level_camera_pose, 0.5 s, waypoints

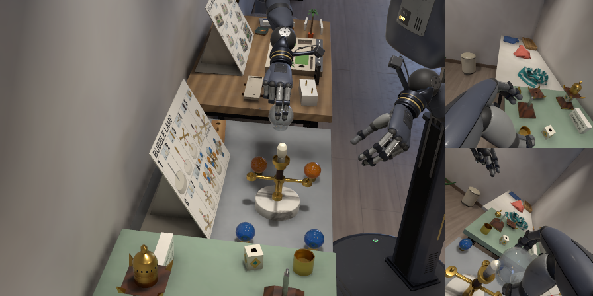R 175 780 1382, -5 93 -37, -12 -37 -92, 60, tips 15 6 125, 24 81 125, 6 82 125, -10 43 56, -22 42 51. L 326 714 1110, -77 63 -7, -6 4 100, 64, tips 15 -7 125, 24 -86 125, 6 -86 125, -10 -40 66, -21 -39 60. Camera 1864, 1 54 84, 100 -2 0
R544695595495593463488463408060t500500500i500500500m500500500r500500500l500500500 L581678527423563493494504600064t500500500i500500500m500500500r500500500l500500500

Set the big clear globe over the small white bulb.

R545698585498593463495463407046t500514500i499493499m500493498r500499500l501499501
